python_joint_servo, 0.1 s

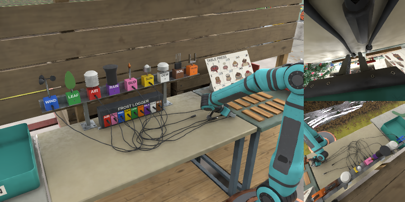R joints -1 -4 131 -56 77 126, 502 -171 16, -12 -81 -57, 99 -15 0, 23. Camera -346 925 768, 76 -47 -44, -54 -84 -4
arm.servo_j([-0.021, -0.077, 2.288, -0.981, 1.337, 2.198])
arm.gripper.move(0.023)

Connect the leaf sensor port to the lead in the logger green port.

arm.servo_j([-0.021, -0.077, 2.288, -0.980, 1.337, 2.197])
arm.gripper.move(0.000)
